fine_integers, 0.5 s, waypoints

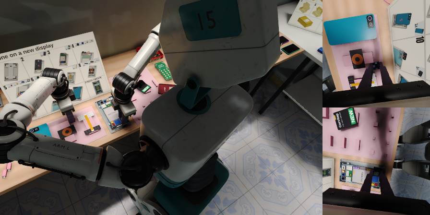R 330 66 852, 9 -2 -100, -97 20 -9, 23. L 488 234 835, 0 0 -100, 98 -21 0, 24. Base. Camera -91 364 1665, 35 -47 -81, -69 -71 12
32954,6559,85210,-19442,23953,-1100,2292,48789,23361,83450,-24458,-19713,-18,2391,0,0,0

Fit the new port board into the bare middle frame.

32783,6688,85140,-19410,24024,-1078,3792,48778,23369,83482,-24387,-19824,-19,1940,0,5,5
